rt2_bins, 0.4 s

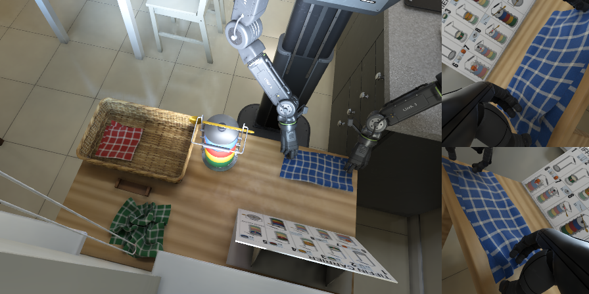R 305 10 21, -2 -1 -100, 89 46 -2, 34, tips 12 17 105, 20 64 105, 5 64 105, -8 34 56, -18 33 50. L 314 249 28, 2 14 -99, -96 28 2, 32, tips 13 -17 104, 20 -62 105, 5 -62 105, -9 -34 55, -18 -33 50. Base. Camera 841 -185 1069, -42 -5 -91, -22 97 4

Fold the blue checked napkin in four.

0 134 133 148 134 116 125 152 128 128 128 128 128 128 128 128 128 128 128 128 128 128 128 140 116 147 118 127 120 152 128 128 128 128 128 128 128 128 128 128 128 128 128 128 128 128 128 128
